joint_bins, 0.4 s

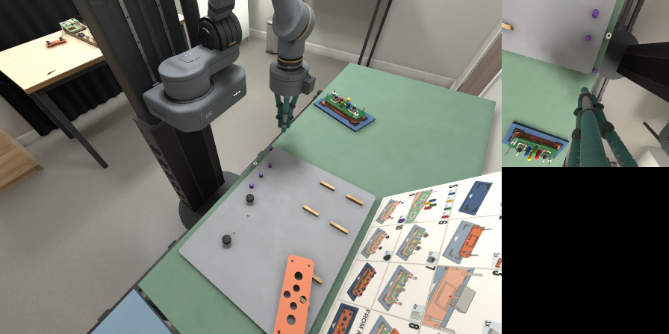R joints -86 92 16 134 -10 34 17, 329 129 83, 0 -1 -100, -50 -87 1, 11. Torso joints 719. Base. Camera 605 -362 572, -41 47 -78, 79 61 -5

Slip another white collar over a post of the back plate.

111 76 139 97 122 149 191 13 128 128 128 128
